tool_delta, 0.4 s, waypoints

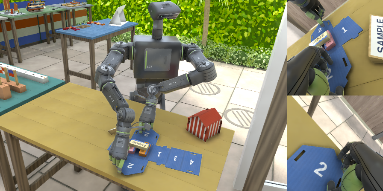R -52 768 813, 2 100 8, -21 8 -97, 36, tips 15 13 109, 15 84 112, 6 44 75, -10 40 66, -21 39 59. L 35 768 1075, -2 100 -7, 29 8 95, 35, tips 15 -12 110, 15 -81 110, 6 -43 75, -9 -40 66, -21 -39 60. Base. Camera 1578, 2 46 89, 100 -5 0

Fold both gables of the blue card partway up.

R502487464500500500497t500500500i501492498m500500500r500500501l500500501 L500486464501500500497t500497498i500500500m500500500r500500500l500500500 B500500500
